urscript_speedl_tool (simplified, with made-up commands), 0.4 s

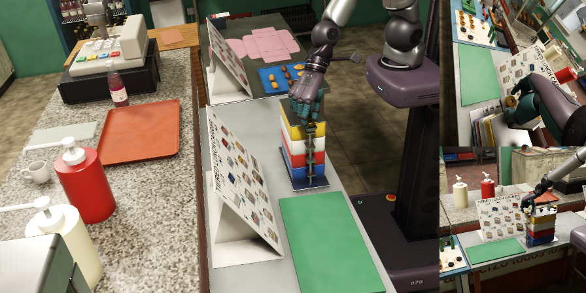R 175 624 988, 0 100 0, -63 0 -78, 22, tips 15 21 124, 15 72 125, 6 43 72, -10 40 62, -21 40 57. Base. Camera 872, -7 56 82, 99 13 0

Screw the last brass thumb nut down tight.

speedl(in_tool([0.001, -0.002, 0.002, 0.00, 0.00, -0.33]), a=5)
rq_move(198)
set_thumb([0.000, 0.000, 0.000])
set_index([0.000, 0.000, 0.000])
set_middle([0.000, -0.001, 0.002])
set_ring([0.000, 0.003, 0.006])
set_little([-0.001, 0.000, 0.003])
set_base([0.000, 0.000, 0.000])
